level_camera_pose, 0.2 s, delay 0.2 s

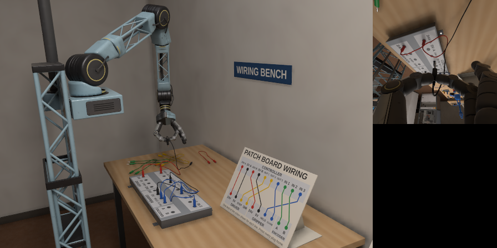R -133 543 1813, 5 85 -52, 100 -1 7, 4, tips 0 -15 159, 30 94 176, 0 12 160, -30 95 176. Base. Camera 765, -1 24 97, 100 5 0
R467636703505585448600499507004t500500500i500500500m500500500r500500500 B500500500

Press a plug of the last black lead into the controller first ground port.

R460654687506568427600502509000t500518487m500473482
